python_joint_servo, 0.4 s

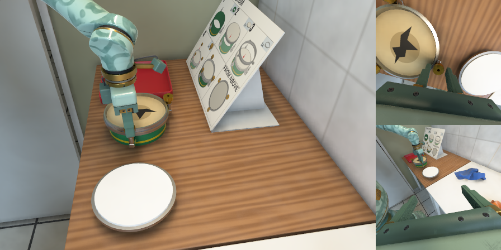R joints -3 49 7 136 -110 74 -63, 361 -187 276, 35 81 -47, 94 -34 11, 110. L joints 72 66 -93 98 -127 79 29, 425 391 80, 1 1 -100, 28 -96 -1, 36. Torso joints 389. Base. Camera 570 -143 504, -1 79 -62, 100 2 0
right.servo_j([-0.054, 0.849, 0.116, 2.369, -1.918, 1.297, -1.095])
right.gripper.move(0.110)
left.servo_j([1.249, 1.150, -1.631, 1.703, -2.216, 1.382, 0.501])
left.gripper.move(0.036)
torso.move(0.389)
base.move(0.000, 0.000, 0.000)

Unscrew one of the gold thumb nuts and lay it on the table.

left.servo_j([1.348, 1.148, -1.758, 1.702, -2.161, 1.325, -0.339])
